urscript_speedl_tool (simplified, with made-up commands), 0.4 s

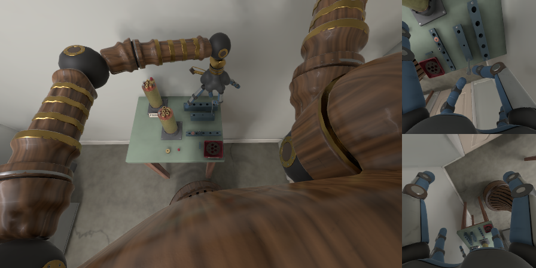R 666 405 283, 0 100 0, -93 0 -37, 195, tips 0 -110 179, 109 0 179, 0 109 179, -109 0 179. L 63 631 502, 0 100 0, -43 0 90, 27, tips 0 24 178, 145 0 158, 0 -23 179, -146 0 158. Base. Camera 832, 0 91 42, 100 0 0

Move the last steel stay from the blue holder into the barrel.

right: speedl(in_tool([0.000, 0.000, 0.000, 0.00, 0.00, 0.00]), a=5)
right: rq_move(0)
right: set_thumb([0.000, 0.000, 0.000])
right: set_index([0.000, 0.000, 0.000])
right: set_middle([0.000, 0.000, 0.000])
right: set_ring([0.000, 0.000, 0.000])
left: speedl(in_tool([-0.001, 0.000, 0.036, 0.00, 0.00, -0.29]), a=5)
left: rq_move(220)
left: set_thumb([0.000, 0.000, 0.000])
left: set_index([0.000, 0.000, 0.000])
left: set_middle([0.000, 0.000, 0.000])
left: set_ring([0.000, 0.000, 0.000])
set_base([0.000, 0.000, 0.000])
